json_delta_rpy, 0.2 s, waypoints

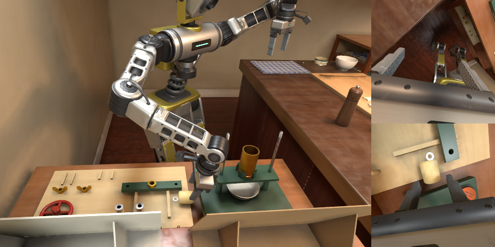R 406 -340 76, -31 -3 -95, -71 67 21, 52. L 318 256 411, 0 0 -100, 0 -100 0, 110. Base. Camera 775 -802 703, -57 63 -54, 72 69 5

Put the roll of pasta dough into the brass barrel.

{"right": {"position": {"x": 0.0, "y": 0.0, "z": -4.0}, "rotation": {"roll": 0.0, "pitch": -0.1, "yaw": 0.1}}, "left": {"position": {"x": -0.2, "y": 0.0, "z": 0.1}}, "base": {"forward": 0.0, "left": -0.1, "turn_left": 0.0}}
